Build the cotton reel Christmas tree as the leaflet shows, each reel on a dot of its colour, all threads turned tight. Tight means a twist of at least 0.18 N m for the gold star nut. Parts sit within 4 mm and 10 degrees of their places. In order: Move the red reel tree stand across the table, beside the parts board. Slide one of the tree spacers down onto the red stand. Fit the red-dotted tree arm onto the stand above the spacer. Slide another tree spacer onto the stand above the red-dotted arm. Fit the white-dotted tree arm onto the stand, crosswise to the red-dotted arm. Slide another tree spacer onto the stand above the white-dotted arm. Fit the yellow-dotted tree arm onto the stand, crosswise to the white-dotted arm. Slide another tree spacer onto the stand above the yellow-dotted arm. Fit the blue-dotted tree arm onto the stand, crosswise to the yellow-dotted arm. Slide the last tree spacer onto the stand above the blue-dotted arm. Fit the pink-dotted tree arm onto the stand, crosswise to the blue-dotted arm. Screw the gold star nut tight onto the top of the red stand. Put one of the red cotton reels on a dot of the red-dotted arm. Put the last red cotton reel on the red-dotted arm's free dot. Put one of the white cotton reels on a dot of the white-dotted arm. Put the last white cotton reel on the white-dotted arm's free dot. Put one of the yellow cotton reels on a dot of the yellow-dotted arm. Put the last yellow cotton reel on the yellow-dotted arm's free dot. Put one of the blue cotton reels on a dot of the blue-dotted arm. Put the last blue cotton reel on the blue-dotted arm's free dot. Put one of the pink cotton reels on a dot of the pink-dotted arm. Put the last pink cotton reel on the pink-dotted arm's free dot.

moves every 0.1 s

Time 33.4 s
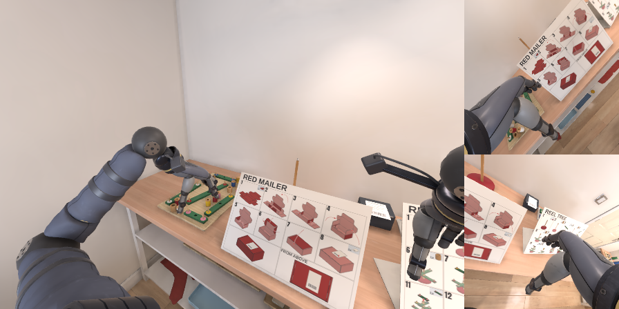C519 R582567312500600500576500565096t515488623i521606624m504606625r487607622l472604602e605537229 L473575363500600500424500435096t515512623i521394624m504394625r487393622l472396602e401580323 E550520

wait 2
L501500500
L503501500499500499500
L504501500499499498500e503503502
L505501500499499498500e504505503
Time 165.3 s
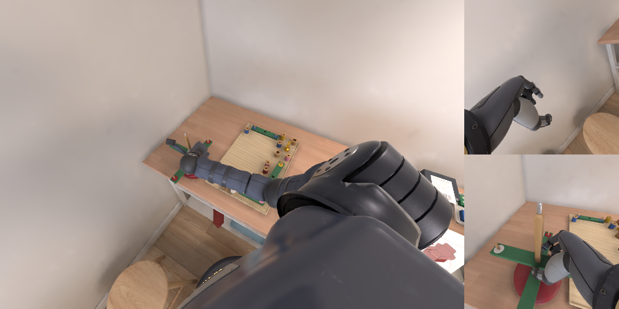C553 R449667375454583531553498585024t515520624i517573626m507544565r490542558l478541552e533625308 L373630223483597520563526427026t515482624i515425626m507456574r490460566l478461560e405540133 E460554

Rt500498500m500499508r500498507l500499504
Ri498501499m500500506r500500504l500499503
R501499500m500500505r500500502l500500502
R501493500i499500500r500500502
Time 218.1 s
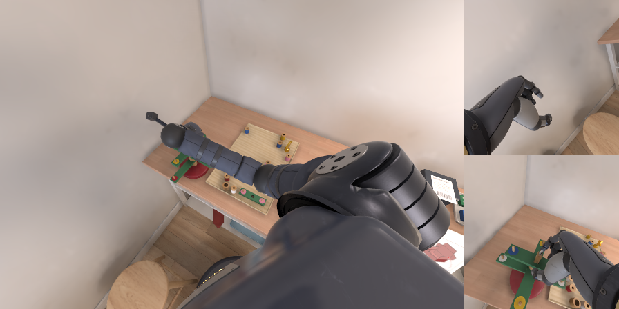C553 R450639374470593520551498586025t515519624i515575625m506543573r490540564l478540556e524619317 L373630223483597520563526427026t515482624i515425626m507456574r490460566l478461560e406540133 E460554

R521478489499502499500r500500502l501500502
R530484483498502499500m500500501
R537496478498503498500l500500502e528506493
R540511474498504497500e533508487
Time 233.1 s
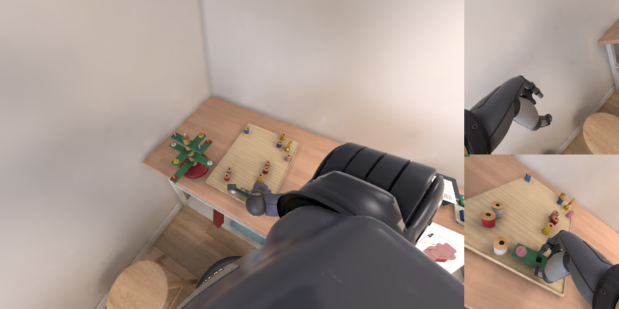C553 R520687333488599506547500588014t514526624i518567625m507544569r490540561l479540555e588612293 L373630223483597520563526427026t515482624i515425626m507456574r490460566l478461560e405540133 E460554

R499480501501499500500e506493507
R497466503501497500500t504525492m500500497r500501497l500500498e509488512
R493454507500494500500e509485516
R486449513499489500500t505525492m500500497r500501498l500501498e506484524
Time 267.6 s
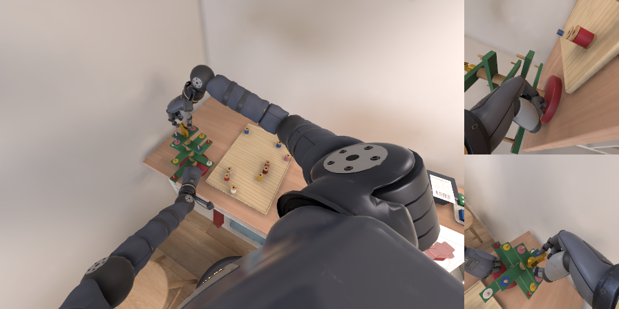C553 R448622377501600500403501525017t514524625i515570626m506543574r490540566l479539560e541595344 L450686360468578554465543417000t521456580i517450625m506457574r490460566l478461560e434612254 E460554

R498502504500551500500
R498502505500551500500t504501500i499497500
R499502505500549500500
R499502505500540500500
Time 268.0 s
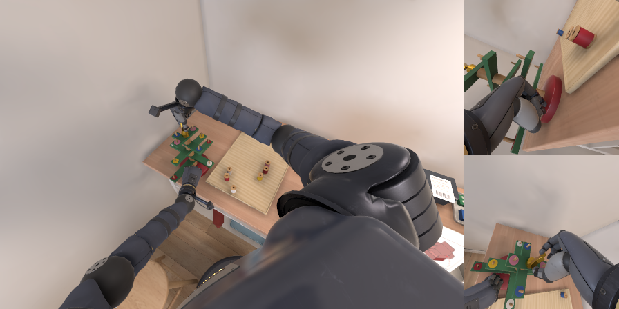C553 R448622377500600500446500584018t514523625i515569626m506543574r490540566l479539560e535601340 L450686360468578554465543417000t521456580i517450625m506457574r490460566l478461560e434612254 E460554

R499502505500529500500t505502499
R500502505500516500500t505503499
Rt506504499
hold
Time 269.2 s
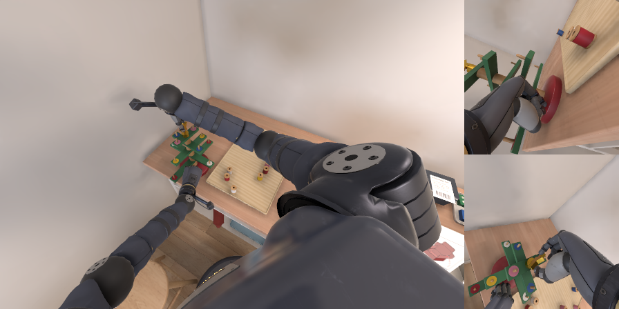C553 R448622377500600499489501599015t512525624i516567625m506543572r490540564l479539557e524603337 L450686360468578554465543417000t521456580i517450625m506457574r490460566l478461560e434612254 E460554

R500502504t504510498i500491498m500500497r500500497l501501497
Rt505506499i500494498m500500497 L500508502
Rt504504500i499496499m500500497r500500497 L500507502
Rt504503500i499497499m500500497r500501498l500501498
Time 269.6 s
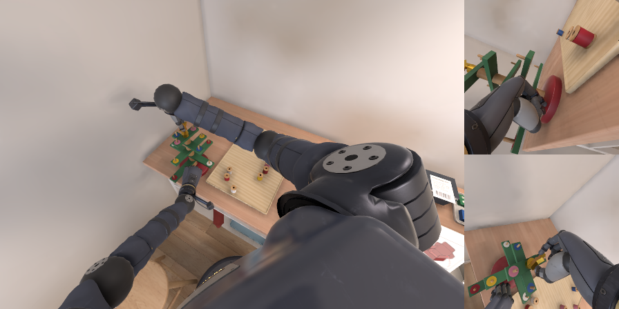C553 R448622377500600499490501599014t511526624i516567625m506543568r490540560l479540554e524603337 L450686359468578554465543417000t521456580i517450625m506457574r490460566l478461560e434612254 E460554

Rt504502500i499498500m500501498l500501499
R500502503500501500500t504501500i499499500m500501501r500501500l500500501
R501502503501506500500i499499500m500500503r500501502 L500508502
R501502503501511500500i499499499r500500503l500499503
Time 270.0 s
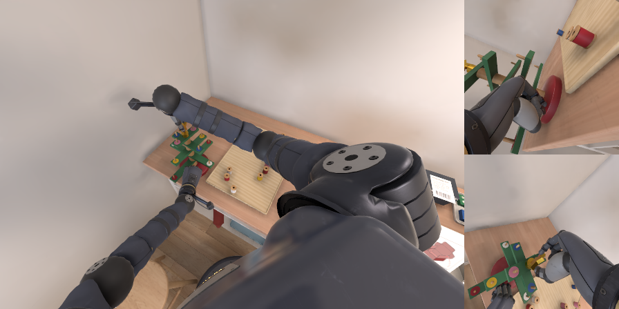C553 R448622377500600500493500600015t510526624i516568626m506544568r490541560l479540555e523603337 L450686360468578554465543417000t521456580i517450625m506457574r490460566l478461560e434612254 E460554

R501502503500513500500t505501500i499499499m500500503
R501502503500512500500r500500502
R501502503500508500500i499499500m500500502l500500501
Rt505500501r500500502l500500501
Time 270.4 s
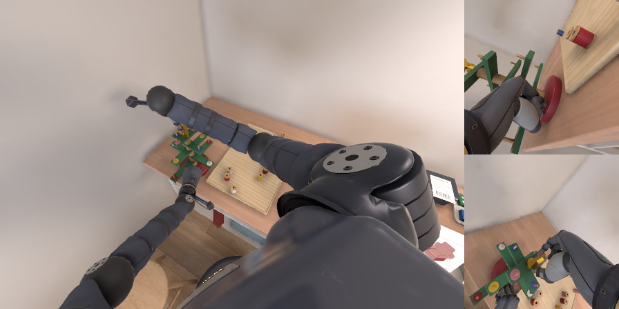C553 R448622377500600501508500600015t510526624i516569626m506544571r490541563l479540557e520604336 L450686360468578554465543417000t521456580i517450625m506457574r490460566l478461560e434612254 E460554

Rm500500501
hold
R501503504499502499500t505500500
R501503504499506499500m500500501
R501503504499511500500
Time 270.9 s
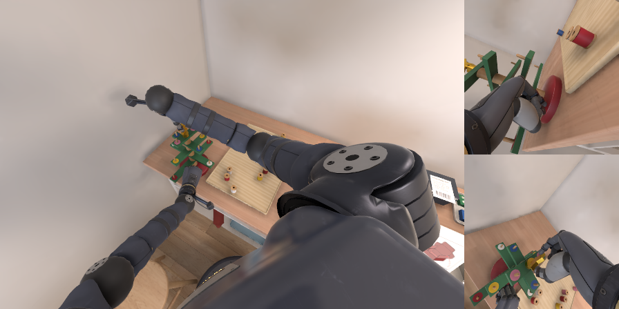C553 R448622377500600500512500599015t510526624i517568626m506544572r490541564l478539558e518603336 L450686360468578554465543417000t521456580i517450625m506457574r490460566l478461560e434612254 E460554

R500503505500513500500l501500501
R501503504500513499500
hold
hold
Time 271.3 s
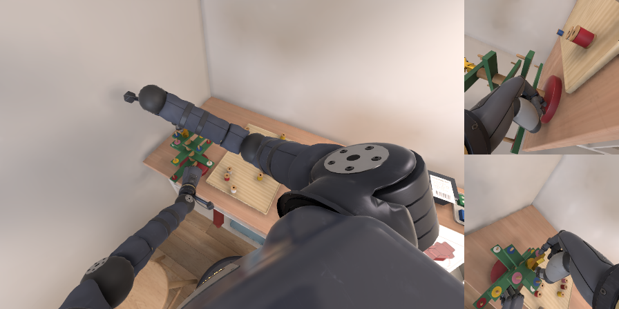C553 R448622377500600500527500596016t509525624i517568626m506544573r490541565l479539558e514603334 L450686360468578554465543417000t521456580i517450625m506457574r490460566l478461560e434612254 E460554

hold
R500503504500507500500
R499502505500512501500e486501494
R499501505500513501500e474511477
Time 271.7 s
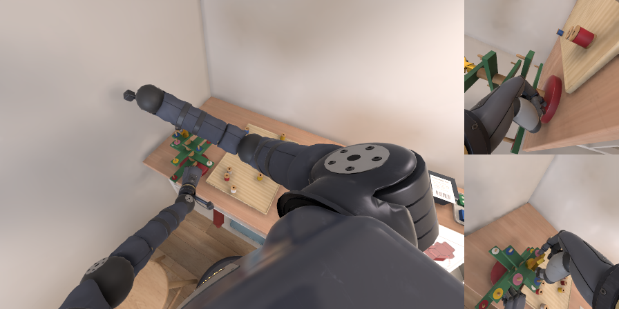C553 R448621378500600500535500594016t508525624i517568626m506544573r490541565l479539558e511603333 L450686360468578554465543417000t521456580i517450625m506457574r490460566l478461560e434612254 E460554

R500502505500512500500e467516466
R500503503500508499500e477509476
R500503503500504499500
hold
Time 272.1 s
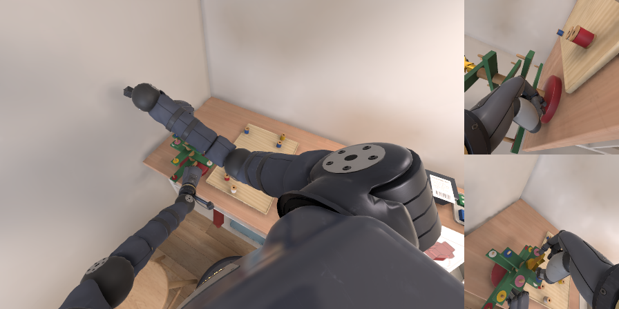C553 R448622378500600500545500589016t508524624i517568626m506544573r490541565l479539558e503607324 L450686360468578554465543417000t521456580i517450625m506457574r490460566l478461560e434612254 E460554

Li499489502
R500503504500502500500
R500503504500506500500e489501492
R500503504499511500500e479500484
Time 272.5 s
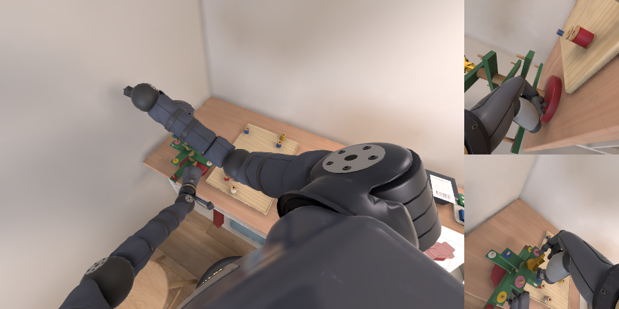C553 R448621378500600500548500588017t507524624i517567626m506544573r490541565l479539558e500608322 L450686360468578554465543417000t521456580i517450625m506457574r490460566l478461560e434612254 E460554

R499503504499513499500e477498483
R499503504500513499500e480496486
Re488497491 Li499490502
R500503504500503500500
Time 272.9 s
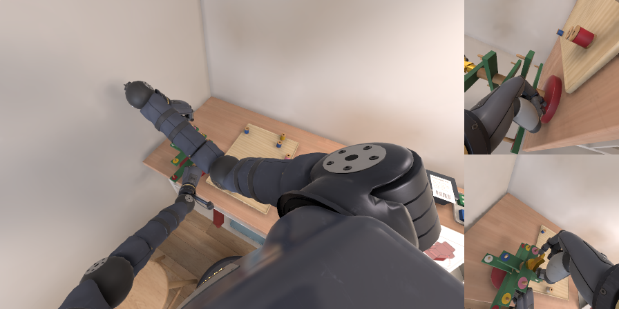C553 R448621378500600500561500579016t506524623i517568626m506544573r490541565l479539558e493606316 L450686360468578554465543417000t521456580i517450625m506457574r490460566l478461560e434612254 E460554

hold
hold
R500503503500492499500e512505506
R500503502500482499500t508501501i498501500m500500501
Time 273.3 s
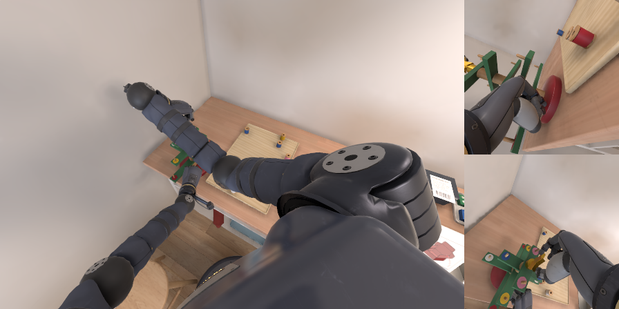C553 R448621378500600500557500582016t508524624i516568626m506544573r490541565l479539558e495607317 L450686360468578554465543417000t521456580i517450625m506457574r490460566l478461560e434612254 E460554

R500503502499478500500t508499501i499502500r500500501l500500501e521511505
R500503502499477500500i499502500m500500502
R500498503500474500500t504498500i500502500
R499493503499469501500 Li499490502
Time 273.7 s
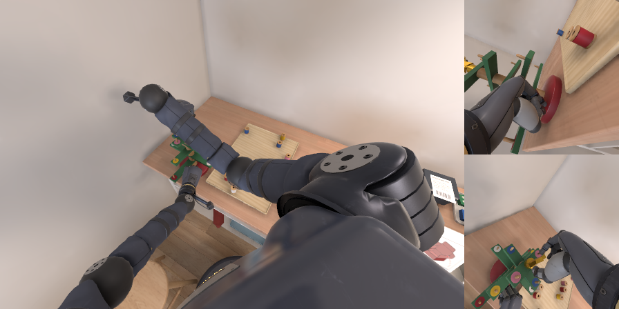C553 R448620377501600500517500599019t515523624i515570626m506544574r490541566l479539559e504612319 L450686360468578554465543417000t521456580i517450625m506457574r490460566l478461560e434612254 E460554

R499493504499461500500i500501500e534503516
R500495505500455500500e543499523
R501499504499452500500e542498520
R500502503498451501500
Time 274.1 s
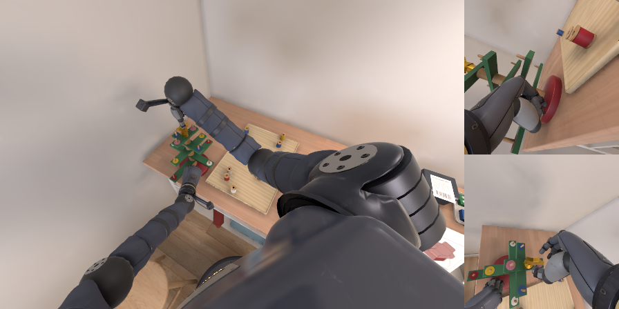C553 R448618377501600500450501587019t515523624i515571626m506544575r490541566l479539559e519612327 L450686360467578554465543417000t521456580i517450625m506457574r490460566l478461560e433612254 E460554

R499502504499451501500
R499502504499451501500
R499502504499451501500
R500502505499451501500
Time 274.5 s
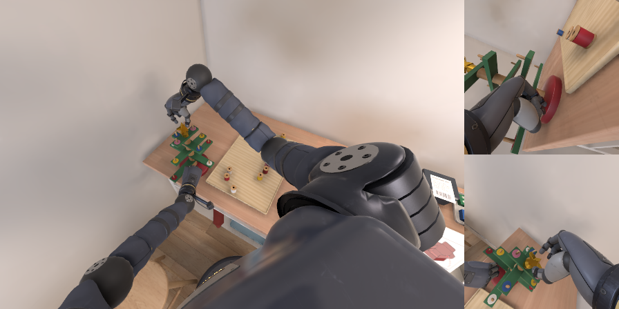C553 R448618377501600501404501529019t515523624i515571626m506544575r490541566l479539559e530607334 L450686360468578554465543417000t521456580i517450625m506457574r490460566l478461560e433612254 E460554

R500502505499451500500
R499502504498451500500e485477517
R499502504498451500500e477474516
R499502504499451500500e472470516
